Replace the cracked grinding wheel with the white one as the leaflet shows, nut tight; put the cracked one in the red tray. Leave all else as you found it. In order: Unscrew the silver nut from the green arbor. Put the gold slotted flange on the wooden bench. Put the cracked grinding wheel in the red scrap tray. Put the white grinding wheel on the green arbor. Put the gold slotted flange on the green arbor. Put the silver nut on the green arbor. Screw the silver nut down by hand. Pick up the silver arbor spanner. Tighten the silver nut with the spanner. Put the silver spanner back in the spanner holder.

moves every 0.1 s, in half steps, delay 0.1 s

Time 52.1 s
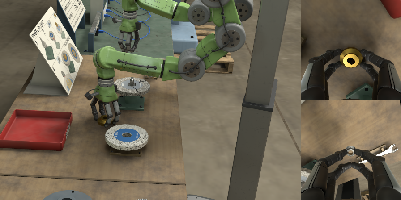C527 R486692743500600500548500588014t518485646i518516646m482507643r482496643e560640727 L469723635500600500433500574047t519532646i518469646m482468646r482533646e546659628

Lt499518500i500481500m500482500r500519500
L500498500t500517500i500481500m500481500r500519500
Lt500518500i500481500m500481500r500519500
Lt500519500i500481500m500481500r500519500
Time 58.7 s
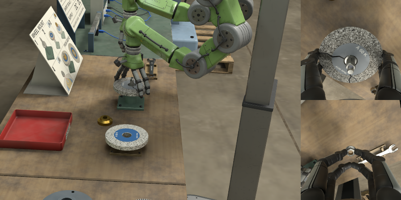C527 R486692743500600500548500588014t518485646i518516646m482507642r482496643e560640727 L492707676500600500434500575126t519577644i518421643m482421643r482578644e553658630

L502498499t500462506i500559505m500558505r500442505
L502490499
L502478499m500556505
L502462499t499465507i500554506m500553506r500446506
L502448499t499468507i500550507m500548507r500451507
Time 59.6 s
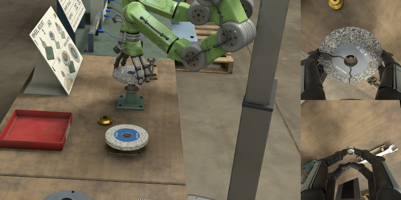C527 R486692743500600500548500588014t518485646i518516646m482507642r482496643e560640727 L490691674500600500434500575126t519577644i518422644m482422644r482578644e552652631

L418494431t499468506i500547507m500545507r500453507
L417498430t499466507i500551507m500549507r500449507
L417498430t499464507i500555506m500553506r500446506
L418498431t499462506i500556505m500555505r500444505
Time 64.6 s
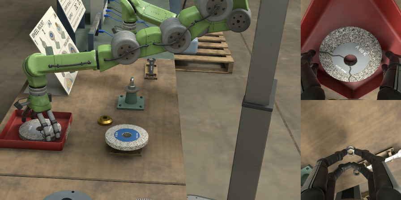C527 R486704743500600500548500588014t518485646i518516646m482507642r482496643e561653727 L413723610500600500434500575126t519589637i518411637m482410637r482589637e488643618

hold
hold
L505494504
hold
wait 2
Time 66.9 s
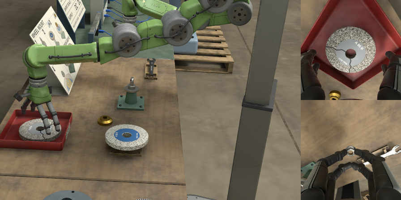C527 R486697743500600500548500588014t518485646i518516646m482507642r482496643e561645727 L413715610500600499434500575126t519589637i518411637m482411637r482588637e489637619

Ri498475487 L579486486
Ri498475487 L597486482
Ri498475487 L602486479
Ri498475487 L600486477
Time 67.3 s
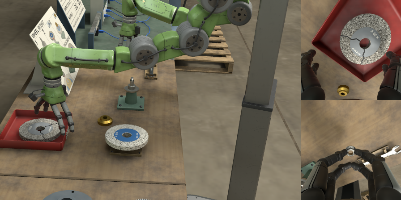C527 R486697743500600500548500588014t518485646i518516646m482507642r482496643e561645727 L429713607499600500434500575126t519590636i518410636m482410636r482590636e506648619

Ri498475487 L599486478
Ri498475487 L597486480
Ri498475487 L599486478
Ri498475487 L600486480
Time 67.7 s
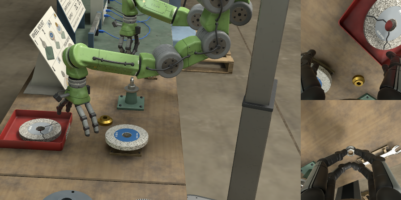C527 R486697743500600500548500588014t518485646i518516646m482507642r482496643e560645727 L450710602499600500434499575126t519590636i518410636m482410636r482590636e526654619

Ri498475487 L600486480500498497500
Ri498475487 L600486477
Ri498475487 L600486477500500497500
Ri498475487 L593488480
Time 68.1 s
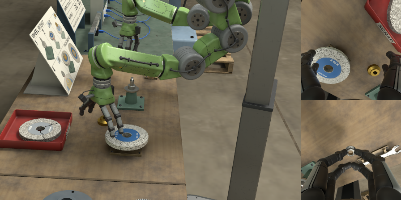C527 R486697743500600500548500588014t518485646i518516646m482507642r482496643e560645727 L471707597498600500433499574126t519590636i518410636m482410636r482590636e545655622

Ri498475487 L577490482
Ri498475487 L559492486
Ri498475487 L500500500500500500500
Ri498475487
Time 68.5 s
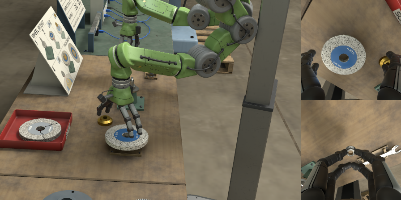C527 R486697743500600500548500588014t518485646i518516646m482507642r482496643e560645727 L484705594498600500434499575126t519590636i518410636m482410636r482590636e555654625

Ri498475487
R503498500i498475487
Ri498475487
Ri498475487 L503498500500500500500
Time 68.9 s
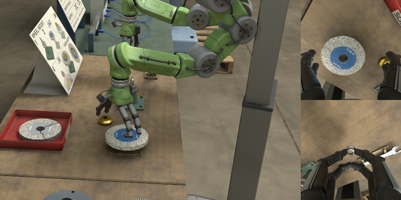C527 R486697743500600500547500588014t518485646i518516646m482507642r482496643e560645727 L484704594498600500434499575126t519590636i518410636m482410636r482590636e555654625

Ri498475487
hold
hold
Re500498500 Le497514500
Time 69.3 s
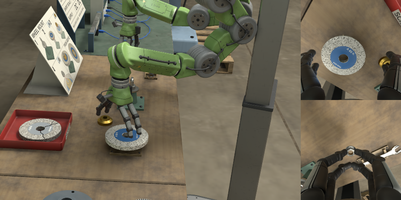C527 R486697743500600500547500588014t518485646i518516646m482507642r482496643e560645727 L484704594498600500434499575126t519590636i518410636m482410636r482590636e555654625

Ri498475487
Ri498475487
Ri498475487
Ri498475487
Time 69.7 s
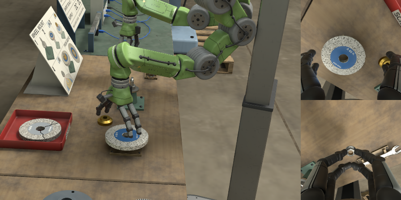C527 R486697743500600500548500588014t518485646i518516646m482507642r482496643e560645727 L484704594498600500434499575126t519590636i518410636m482410636r482590636e555656625

Ri498475487
Ri498475487
Ri498475487
Ri498475487
Ri498475487
Ri498475487
Ri498475487
Ri498475487
Ri498475487
Ri498475487
Ri498475487
Ri498475487
Ri498475487
Ri498475487 L500498500 B499500500
Ri498475487 L496498498 B498499500
Ri498475487 L493500498 B496497500
Ri498475487 L490500497 B494496500
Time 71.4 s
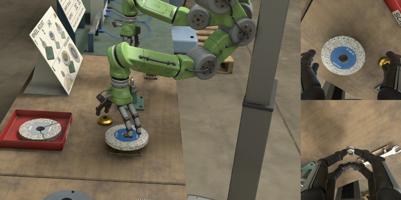C527 R486697743500600500548500588014t518485646i518516646m482507642r482496643e561645727 L483704594498600500434499575126t519590636i518410636m482410636r482590636e554656625

Ri498475487 L488498497 B493495500
Ri498475487 L485496496 B491494500
Ri498475487 L481498494 B490494500
Ri497475487 L477498492 B489493500
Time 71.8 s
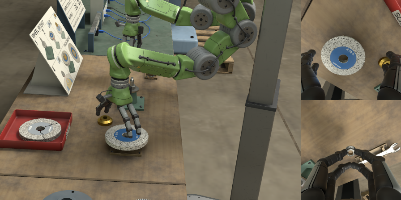C527 R490697744500600500548500588014t518485646i518516646m482507642r482496643e564645728 L484704594498600500434499575126t519590636i518410636m482410636r482590636e555656624

Ri497475487 L474498492 B488492500
Ri497475487 L472498493 B487492500
Ri497475487 L475498494 B487492500
Ri497475487 L474498492 B487492500
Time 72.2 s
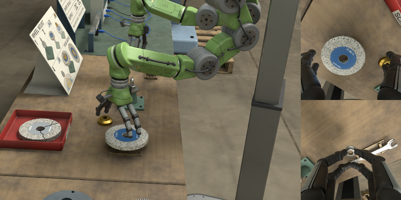C527 R496697746500600500548500588014t518485646i518516646m482507642r482496643e570645730 L483704594498600500434499575126t519590636i518410636m482410636r482590636e555655624

Ri497475487 L472498493 B487492500
Ri497475487 L472498493 B487492499
Ri497475487 L474500492 B488492499
Ri497475487 L477498492 B488492500
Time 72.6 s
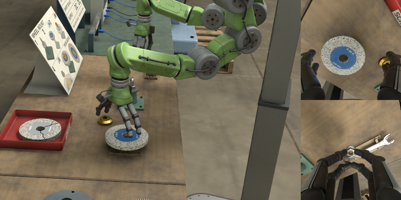C527 R502697748500600500548500588014t518485646i518516646m482507642r482496643e577645731 L484704594498600500434499575126t519590636i518410636m482410636r482590636e555655623

Ri497475487 L478498494 B489493500
Ri497475487 L481498494 B490493500
Ri497475487 L482498493 B491494500
Ri497475487 L486498495 B493495500
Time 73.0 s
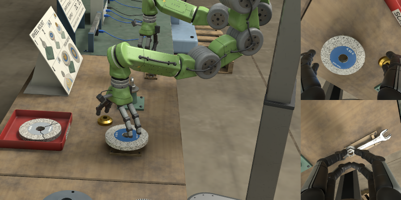C527 R508697750500600500548500588014t518485646i518516646m482507642r482496643e583645733 L484704594498600500434499575126t519590636i518410636m482410636r482590636e555654623

Ri497475487 L490498497 B495497500
Ri497475487 L493498498 B496498500
Ri497475487 L496500498
Ri497475487 L499500498
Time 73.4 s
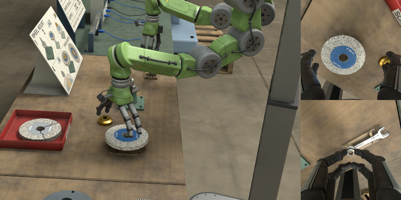C527 R511697750500600500548500588014t518485646i518516646m482507642r482496643e585645734 L484704594498600500434499575126t519590636i518410636m482410636r482590636e556654623

Ri497475487
Ri497475487
Rt501514494i497475487
Ri497475487
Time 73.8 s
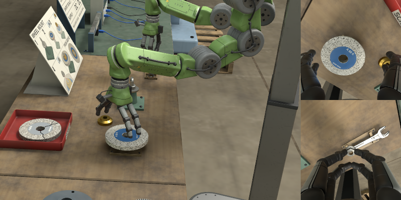C527 R511697750500600500548500588014t518485646i518516646m482507642r482496643e586645734 L483705594498600500434499575126t519590636i518410636m482410636r482590636e556654622

Ri497475487
Ri497475487
Ri497475487
Ri497475487
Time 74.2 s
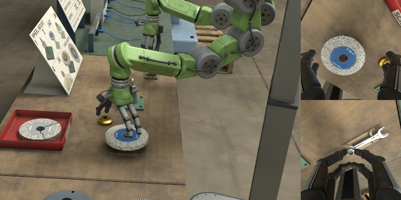C527 R511697750500600500548500588014t519485646i518516646m482507642r482496643e586645734 L484704594498600500434499575126t519590636i518410636m482410636r482590636e556654623

Ri497475487
Ri497475487 L506500501
Ri497475487 L513504500
Ri498475487 L523510498
Ri498475487 L532516496500500497500
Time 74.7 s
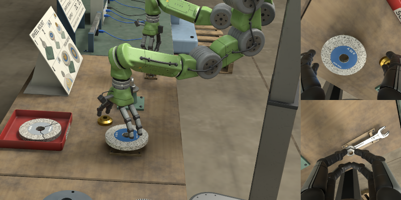C527 R511697750500600500548500588014t519485646i518516646m482507642r482496643e586645734 L485705594498600500434499575126t519590636i518410636m482410636r482590636e557654623

Ri498475487 L535522496
Ri498475487 L528530497
Ri498475487 L519534498
Ri498475487 L510532500
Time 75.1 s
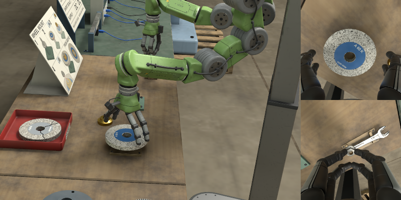C527 R511697750500600500548500588014t519485646i518516646m482507642r482496643e586645734 L491711593499600500434500575126t519590636i518410636m482410636r482590636e561657624

Ri498475487 L503524500
Ri498475487 L501516502
Ri498475487 L503510500
Ri498475487
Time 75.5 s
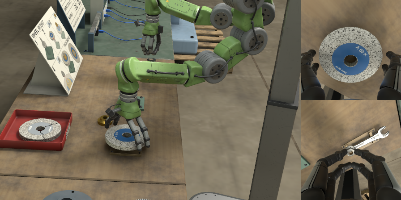C527 R511697750500600500548500588014t519485646i518516646m482507642r482496643e586645734 L492717593500600500434500575126t519590636i518410636m482410636r482590636e562659624

Ri498475487 L503498500
Ri498475487
Rt499514494i498475487
Ri498475487
Ri499475487
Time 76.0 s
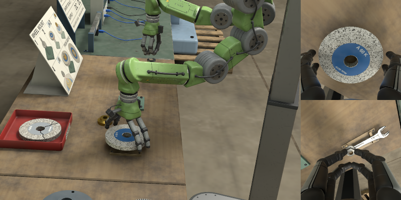C527 R511697750500600500548500588014t519485646i518516646m482507642r482496643e586645734 L492717593499600500434500575126t519590636i518410636m482410636r482590636e563659624

Ri499475487 L500500500
Ri499475487
Ri498475487
Rt501514494i498475487
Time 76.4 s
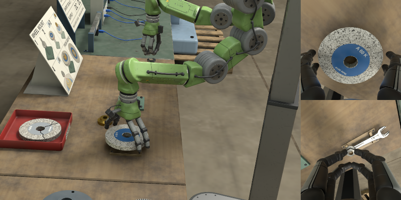C527 R511697750500600500548500588014t518485646i518516646m482507642r482496643e586645734 L491717593499600500434500575126t519590636i518410636m482410636r482590636e562659624

Ri498475487
Ri498475487 Lt500500501i500501501m500501501r500498502
Ri498475487 Lt500494505i500507505m500506505r500492506
Ri498475487 Lt500489508i500512508m500511508r500487509
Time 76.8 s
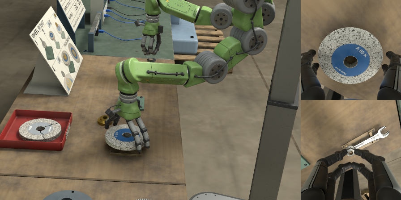C527 R511697750500600500548500588014t519485646i518516646m482507642r482496643e586645734 L491717593499600500434500575126t519590636i518411637m482411637r482589637e562659624

Ri498475487 Lt500488508i500512508m500512508r500486508
Ri499475487 Lt500489506i500512506m500512506r500492504
Ri499475487 Lt500498500i500503501m500504501r500494502
Ri499475487 Lt500491503i500521507m500523508r500475508
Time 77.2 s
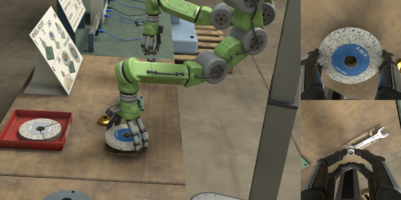C527 R511697750500600500548500588014t519485646i518516646m482507642r482496643e586645734 L492717593499600500434500575126t519579644i518419643m482419643r482580643e562659624

Ri499475487 Lt500476506i500543509m500545509r500452509
Ri499475487 Lt500464507i500561506m500562506r500435505
L503488500500500500500
L501476502
L497454510m500559505
L497434522500500500500t499465506
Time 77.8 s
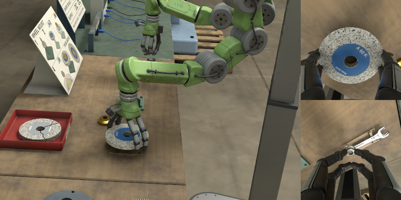C527 R511697750500600500548500588014t519485646i518516646m482507642r482496643e586645734 L492715593500600500434500575126t519576645i518423644m482423644r482577644e562658624

L492432549
L485442576t499468506i500554506m500555506r500441505
L480452590t499470506i500551507m500552507r500444506
L478456594t499472506i500548507m500549507r500447507
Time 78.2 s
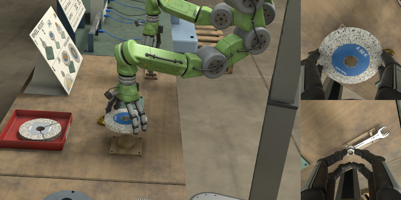C527 R511697750500600500548500588014t519485646i518516646m482507642r482496643e586645734 L489703603500600500434500575126t519576644i518423644m482423644r482577644e562654627

L482460596t499473506i500546507m500547507r500449507
L485462596t499474506i500544508m500545508r500451508
L493466598t499475506i500542508m500543508r500452508
L500468600t499476506m500542508r500453508
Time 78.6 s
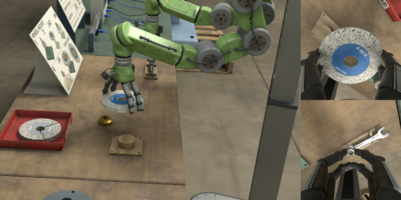C527 R511697750500600500548500588014t519485646i518516646m482507642r482496643e586645734 L485695624500600499434501575126t519576644i518423644m482422644r482577644e560651631

L507472602i500541508r500454508
L513478600502500499500
L517484600e499492526
L522488599e502492526
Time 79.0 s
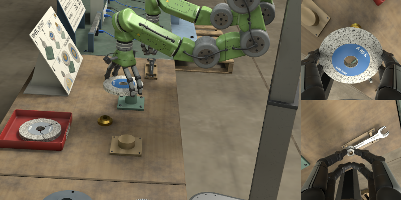C527 R511697750500600500548500588014t519485646i518516646m482507642r482496643e586645734 L485691646500600499434501575126t519576644i518423644m482423644r482578644e559650637

L526490598r500453508e502496526
L528490597e500496527
Re498502501 L524498582e501492522
L519508558e499500516
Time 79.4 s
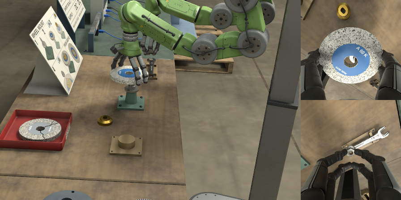C527 R511697750500600500548500588014t519485646i518516646m482507642r482496643e586644734 L490689667501600499434501575126t519577644i518423644m482423644r482578644e560649642

L511518532e500510507
L503518510t499475506r501452508e501510502
L502510499
hold
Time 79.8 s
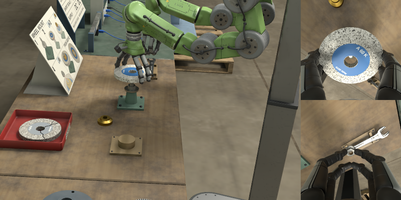C527 R511697750500600500548500588014t519485646i518516646m482507642r482496643e586645734 L492693676501600499434501575126t519576644i518423644m482423644r482578644e560650645

hold
hold
hold
L502500499
